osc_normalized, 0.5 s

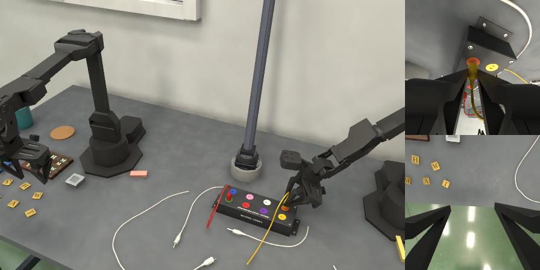R 394 -470 1048, -5 2 -100, 0 100 2, 66. L 164 139 919, 10 -52 -85, 98 20 0, 13. Camera 860 101 1619, -78 -23 -58, -28 96 0

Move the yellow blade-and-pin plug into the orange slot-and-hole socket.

[0.000, 0.000, 0.000, 0.000, 0.000, 0.000, -1.00, 0.001, 0.001, -0.040, 0.015, 0.012, -0.004, 0.92]
